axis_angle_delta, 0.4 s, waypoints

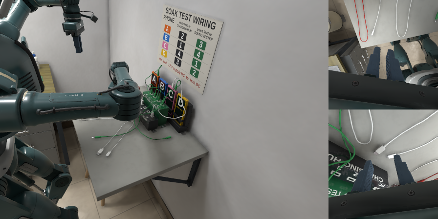R 474 46 93, 15 17 -98, -79 61 -2, 40. L 328 232 312, 7 -4 -100, -43 -90 0, 13. Base. Camera 192 -689 606, 49 68 -55, 85 -51 14

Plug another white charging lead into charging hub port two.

right position: -2.5 1.4 -2.4; rotation: 0.24 -0.35 -0.91 41.9
left position: 0.0 0.0 0.0
base: 0.0 0.0 0.0
